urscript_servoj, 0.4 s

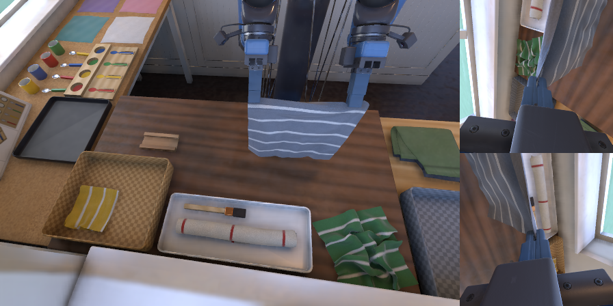R joints -8 8 140 -4 -108 -86, 509 -171 1125, 64 2 -77, 77 1 64, 3. L joints -29 12 133 -20 -108 -72, 506 59 1124, 65 1 -76, -76 -2 -65, 3. Torso joints 736. Base. Camera 895 -154 1540, -47 -12 -87, -13 99 -6
servoj([-0.1382, 0.1447, 2.4381, -0.0711, -1.8866, -1.4990]) # right
rq_move(248) # right
servoj([-0.5108, 0.2128, 2.3297, -0.3453, -1.8896, -1.2632]) # left
rq_move(248) # left
set_torso([0.736])
set_base([0.000, 0.000, 0.0000])

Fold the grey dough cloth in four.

servoj([-0.1413, 0.1377, 2.4405, -0.0835, -1.8786, -1.4993]) # right
rq_move(249) # right
servoj([-0.5136, 0.2099, 2.3298, -0.3550, -1.8902, -1.2617]) # left
rq_move(249) # left
set_base([0.000, 0.000, 0.0002])
